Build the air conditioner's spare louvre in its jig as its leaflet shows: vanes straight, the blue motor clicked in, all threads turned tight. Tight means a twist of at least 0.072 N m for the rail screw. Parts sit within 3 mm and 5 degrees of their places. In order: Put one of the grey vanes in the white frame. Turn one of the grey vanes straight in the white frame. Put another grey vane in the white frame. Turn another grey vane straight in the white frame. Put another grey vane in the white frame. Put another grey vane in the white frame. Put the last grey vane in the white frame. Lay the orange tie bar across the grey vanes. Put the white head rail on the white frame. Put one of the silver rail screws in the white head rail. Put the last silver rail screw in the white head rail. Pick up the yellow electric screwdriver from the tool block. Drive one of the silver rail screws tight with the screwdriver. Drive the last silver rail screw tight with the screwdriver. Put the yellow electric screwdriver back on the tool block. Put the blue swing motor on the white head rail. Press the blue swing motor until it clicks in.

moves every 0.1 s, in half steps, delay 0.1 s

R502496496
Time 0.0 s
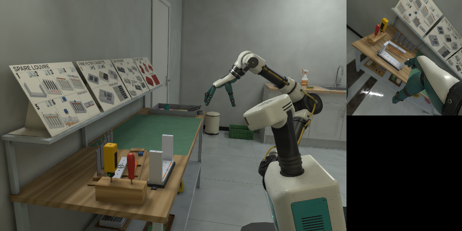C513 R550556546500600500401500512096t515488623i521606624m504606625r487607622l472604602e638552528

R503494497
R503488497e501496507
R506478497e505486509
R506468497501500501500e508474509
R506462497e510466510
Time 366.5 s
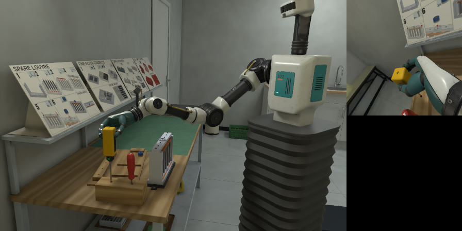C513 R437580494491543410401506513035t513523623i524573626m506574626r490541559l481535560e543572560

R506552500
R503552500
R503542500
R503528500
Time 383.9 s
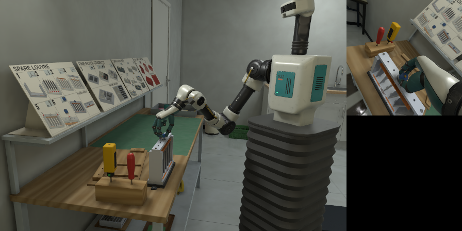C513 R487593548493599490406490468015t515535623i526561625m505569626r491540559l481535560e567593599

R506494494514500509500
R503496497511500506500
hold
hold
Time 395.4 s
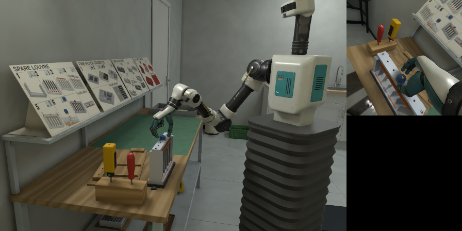C513 R486595548504599487405500468041t515518624i524575625m505574625r490540561l479539555e562590601

Rm501500500r500500502l500500502
Rr500500502
Rr500500502l500500502
Rr500500502
Rr500500502l500500502
hold
R501494499
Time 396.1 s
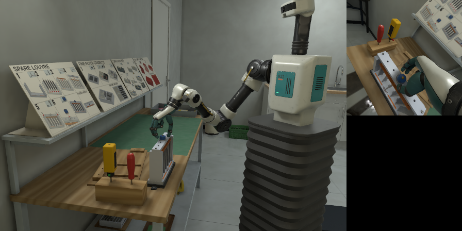C513 R486595548504599487405500468040t515519624i524574626m506574625r490540565l478539559e562590601

R501482499
R501466499
R503440497
R503420497
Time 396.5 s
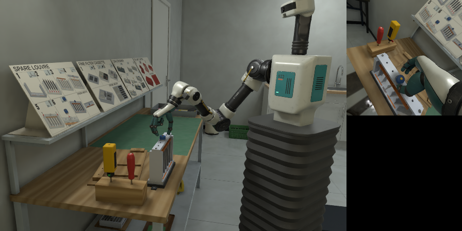C513 R486589548505599487405500468040t515519624i524574626m506574625r490540566l478539559e559588601

R507428496497510503500
R513452493491522505500
R520472492487530507500
R521478493486532508500
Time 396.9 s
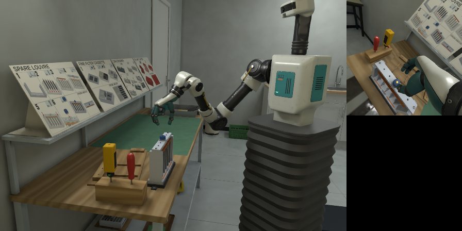C513 R487579547500598482403496478040t515519624i524574626m506574625r490540566l478539559e556587598

R521482493484532510500
R520484495484532510500
R521482496484534510500
R520482498484534507500
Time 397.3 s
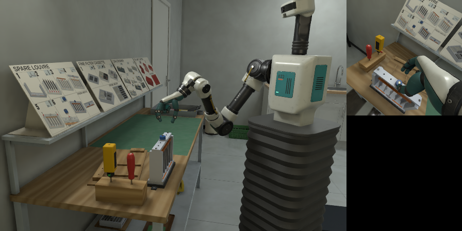C513 R491575546487595472401488505040t515519624i524574626m506574625r490540566l478539559e564593588

R520484498484532507500
R520484498483532508500
R523482498483534508500
R524482499483534508500
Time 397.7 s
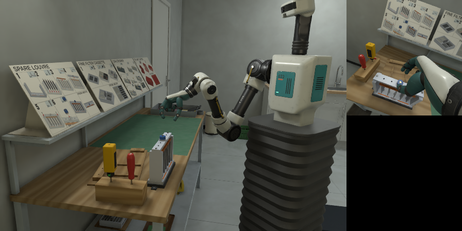C513 R493572546477591465405485526040t515519624i524574626m506574625r490540566l478539559e570596580

R521482499486532508500
R520484500484530507500
R517484500486526505500
R514488500490520504500
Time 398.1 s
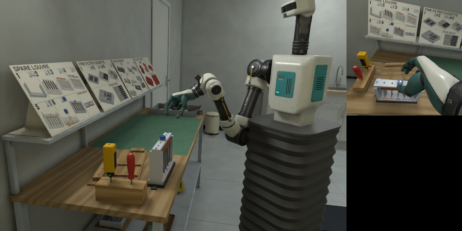C513 R497569546464585462414485548040t515519624i524574626m506574625r490540566l478539559e578597566

R510490499494514503500
R506494497497508503500
R503496497499504501500
R503498497
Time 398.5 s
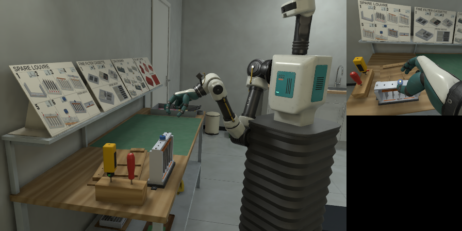C513 R498567546459583462419485556040t515519624i524574626m506574625r490540566l478539559e583597560

hold
hold
hold
hold
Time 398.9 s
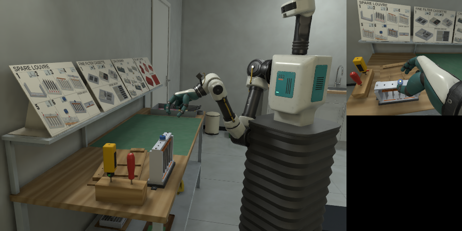C513 R498567546459583462419486556040t515519624i524574626m506574625r490540566l478539559e583597559

hold
hold
hold
hold
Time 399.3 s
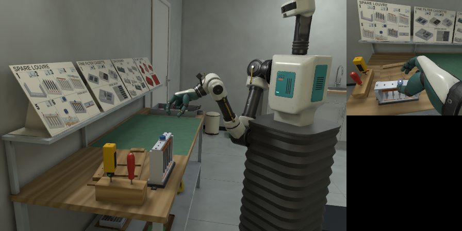C513 R498567546459583462419486556040t515519624i524574626m506574625r490540566l478539559e583597559

done
